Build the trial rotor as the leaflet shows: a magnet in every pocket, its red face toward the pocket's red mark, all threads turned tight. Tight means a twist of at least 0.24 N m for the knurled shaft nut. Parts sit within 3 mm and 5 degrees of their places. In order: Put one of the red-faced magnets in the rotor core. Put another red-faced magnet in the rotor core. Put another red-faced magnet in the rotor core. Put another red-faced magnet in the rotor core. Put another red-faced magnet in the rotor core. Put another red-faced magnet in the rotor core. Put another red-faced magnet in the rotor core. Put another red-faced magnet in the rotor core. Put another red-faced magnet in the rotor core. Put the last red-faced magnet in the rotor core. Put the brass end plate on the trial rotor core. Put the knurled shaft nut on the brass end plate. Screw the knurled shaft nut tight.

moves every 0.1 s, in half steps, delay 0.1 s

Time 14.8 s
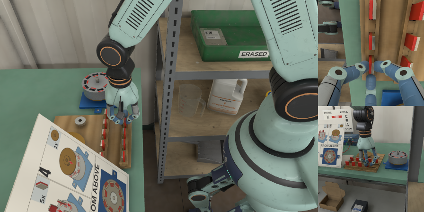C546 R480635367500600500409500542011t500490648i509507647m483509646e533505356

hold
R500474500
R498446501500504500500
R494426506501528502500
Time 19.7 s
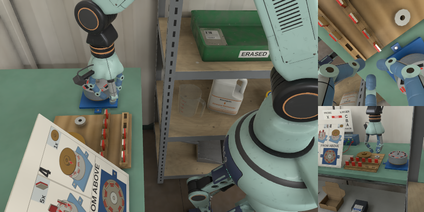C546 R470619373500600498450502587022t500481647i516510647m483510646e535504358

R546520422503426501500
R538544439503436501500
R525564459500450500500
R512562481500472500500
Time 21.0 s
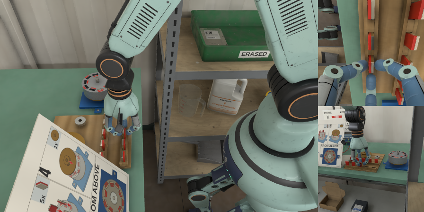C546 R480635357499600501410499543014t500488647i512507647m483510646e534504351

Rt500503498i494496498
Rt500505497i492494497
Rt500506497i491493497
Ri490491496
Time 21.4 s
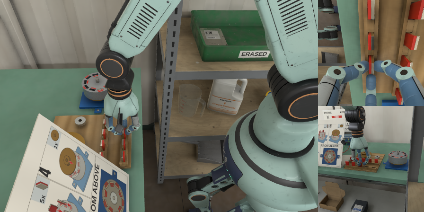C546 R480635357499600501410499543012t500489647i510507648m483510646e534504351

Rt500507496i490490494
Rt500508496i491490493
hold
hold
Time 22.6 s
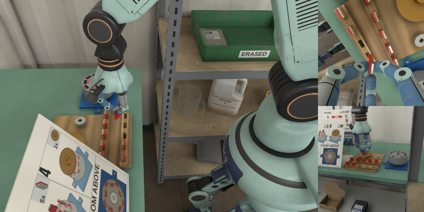C546 R475616363499600500448499585011t500489647i508506648m483510646e542499352

R453500553502596499500
R453500553502596499500
R453500551502596499500
R453500551503596501500
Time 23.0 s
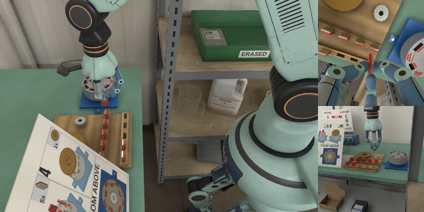C546 R465615374500600501516499599011t500489647i508506648m483510646e534504357

R453500551503594501500
R453500553503594501500
R453502553503592501500
R455504551503582501500
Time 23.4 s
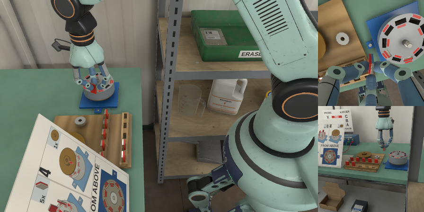C546 R454615386501600501578499563011t500489647i508506648m483510646e526511363

R460512542501556502500
R473520531501526502500
R487516516
hold
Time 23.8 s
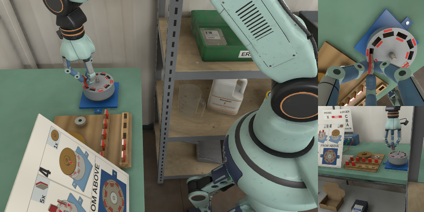C546 R446618395501600501597499525011t500489647i508506648m483510646e519518368

hold
hold
R500500500500498500500
R501504502502496499500
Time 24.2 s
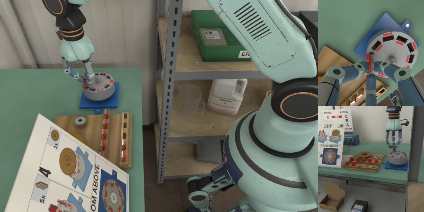C546 R446618395501600501597499525011t500489647i508506648m483510646e519519368

R503506501501496497500
R502506499
R500506500500498500500
R500506500
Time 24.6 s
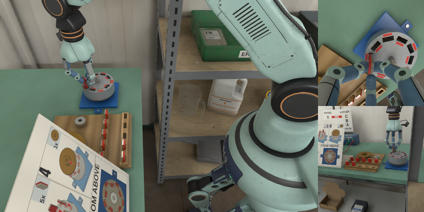C546 R446619396502600502596498527011t500489647i508506648m483510646e518520368

R500508500
R500508500
R500508500
R500510500
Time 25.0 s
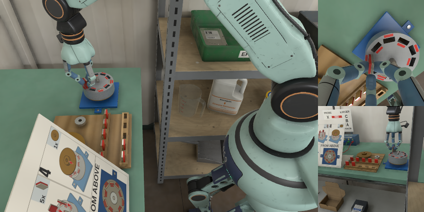C546 R446621396502600502596498527011t500489647i508506648m483510646e518520368

R500510500
R500510500
R500510500
R500510500
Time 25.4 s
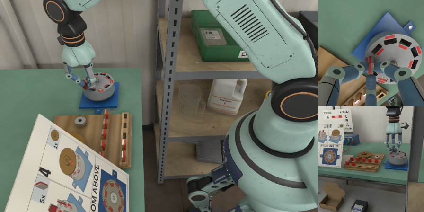C546 R446623396502600502596498527011t500489647i508506648m483510646e517521368

R500506500
R500502500
hold
hold
Rt500501500i500499500
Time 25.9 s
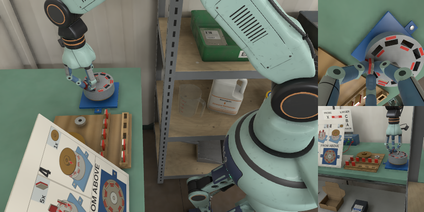C546 R446625396502600502596498527011t500489647i508506648m483510646e517522369

Rt500501500i499500500
Rt500498500i502501500m498501500
R500496500t500496499i503501499m496502500
R502486499t500492499i509504499m495503500
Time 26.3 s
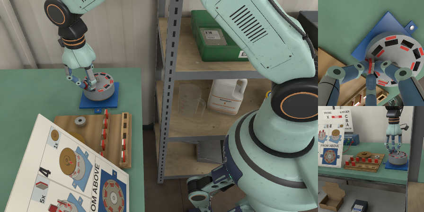C546 R446625396502600502596498527013t500488647i509508648m483510646e517522369

R504474494500498500500i507503499m499501500
R516468475500486500500t500497500i505502499m503498500
R532468454497468499500
R541480443497442499500i500499500
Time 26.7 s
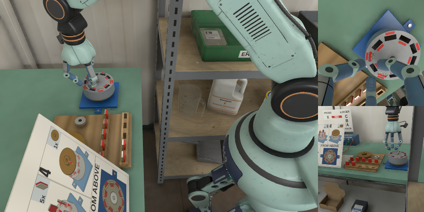C546 R447620393501600502595498531025t500480646i516510647m481511646e519518367

R544494439497420499500
R545504441497412499500
R545506441498408501500
R544504439498408501500
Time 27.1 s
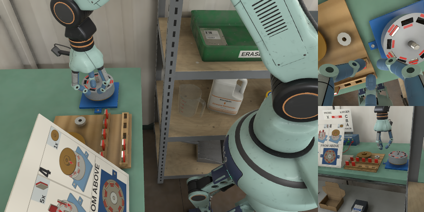C546 R457618381501600501565498576023t500481647i517510647m483510646e527510360

R544504439497410499500
R543504442497410499500
R543504442497410499500
R542504440497408499500
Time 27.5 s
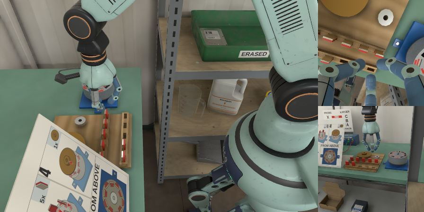C546 R466619368500600501502499600022t500481647i517509647m483510646e534504355

R542506440497410499500
R543510442497410499500
R541518444498410501500
R535540455498422501500
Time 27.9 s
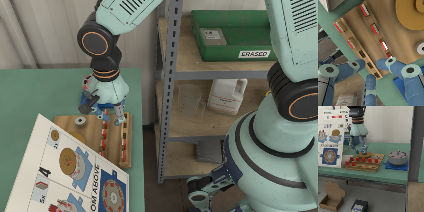C546 R476620354500600500437500578022t500481647i517509647m483510646e540500350

R524560468497440499500
R511560483499466498500
R502548495
R502528499
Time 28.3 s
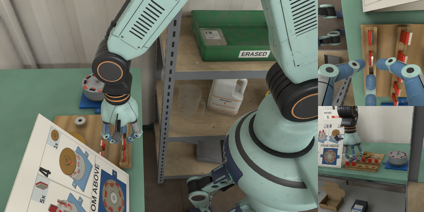C546 R481631347500600500410500543022t500481647i516509647m483509646e537502348

hold
hold
hold
Rt500509500i492496500
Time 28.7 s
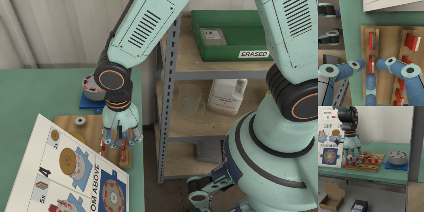C546 R481635347500600500409500542022t500481647i516509647m483509646e534504348

hold
hold
Rt500503500
Rt500504499i495496498
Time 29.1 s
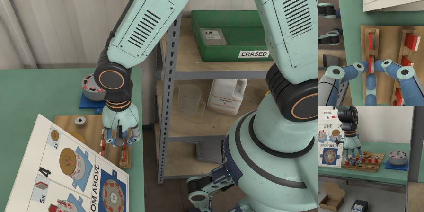C546 R481635347500600500409500542013t500488647i511507647m483509646e534504348

Rt500505499i494494497
Rt500506498i492492496
Rt500506497i491490495
Rt500507496i491489494
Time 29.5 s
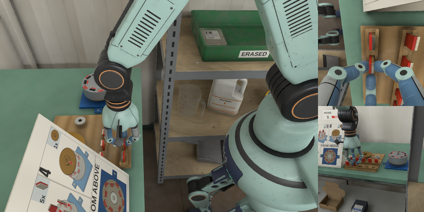C546 R481635347500600500409500542012t500490648i509507648m483509646e534504348

Ri490488493
hold
hold
R500478500
R499450503500498500500
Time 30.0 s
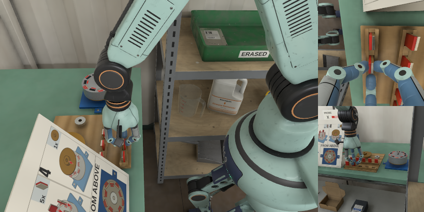C546 R481635347500600500409500542011t500489647i509506648m483509646e534504348

R495422510498488501500
R491412522498476501500
R479430552500462500500
R467460580500450500500
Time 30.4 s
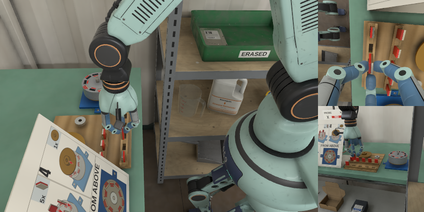C546 R480620350500600499406500534011t500489647i509506648m483509646e544498349

R460482595500444500500
R459494598500444500500
R460496600500444500500
R460498600501444502500
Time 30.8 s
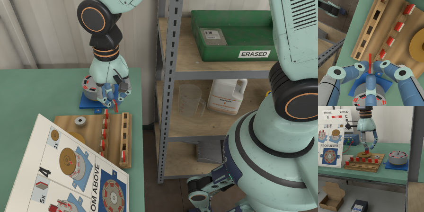C546 R472614369500600498400500494011t500489647i509506648m483509646e541500355

R460498600501444502500
R460496602501444502500
R460496600501444502500
R461498597501444502500
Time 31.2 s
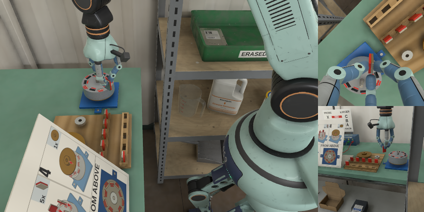C546 R464613391500600498411499454011t500489647i509506648m483509646e532506364

R462504595501450502500
R467514584501460502500
R479526554501478502500
R490532525503492501500
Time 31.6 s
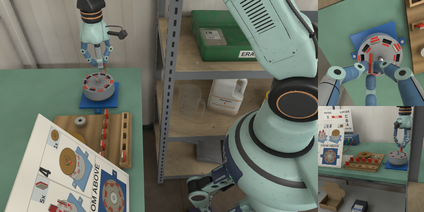C546 R456614411500600497434498425011t500489647i509506648m483509646e524516375

R496520506
hold
R500500500
hold
